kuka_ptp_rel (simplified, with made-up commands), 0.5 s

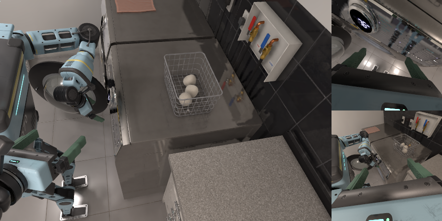R joints 66 92 0 125 -38 67 -23, 290 -269 1158, 42 80 -43, 91 -39 17, 110. L joints 96 26 -108 139 -131 101 133, 322 123 713, 45 16 -88, 32 -95 -1, 110. Torso joints 493. Camera 439 -536 1609, 20 55 -81, 97 -21 9

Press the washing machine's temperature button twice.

END
